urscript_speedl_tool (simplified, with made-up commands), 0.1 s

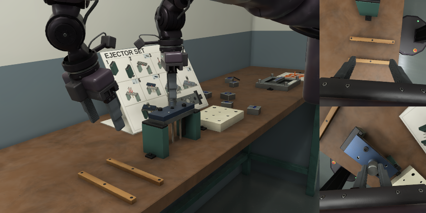R 27 213 842, 0 100 -1, -11 1 99, 23. L -126 212 620, 22 94 26, 76 0 -65, 75. Base. Camera 375, -1 29 96, 100 4 0

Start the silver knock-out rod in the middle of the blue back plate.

right: speedl(in_tool([-0.003, -0.007, 0.016, 0.00, 0.00, 0.00]), a=5)
right: rq_move(255)
left: speedl(in_tool([0.000, 0.000, 0.000, 0.00, 0.00, 0.00]), a=5)
left: rq_move(81)
set_base([0.000, 0.000, 0.00])
